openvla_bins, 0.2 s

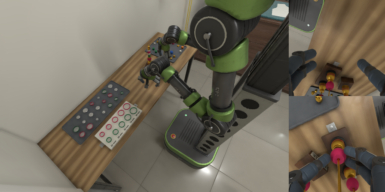R 139 -274 1040, 8 56 82, 59 64 -49, 23, tips 0 -20 145, 12 21 147, -12 21 147. L 35 -84 896, 14 32 94, -97 -15 19, 71, tips 0 45 145, 12 -43 146, -12 -43 147. Base. Camera 1629, -8 -56 -82

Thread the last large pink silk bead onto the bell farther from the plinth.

128 128 128 128 128 128 62 128 126 128 128 131 128 128 131 128 128 128 128 128 128 128 145 128 128 128 128 128 128 128 128 128 128 128 128
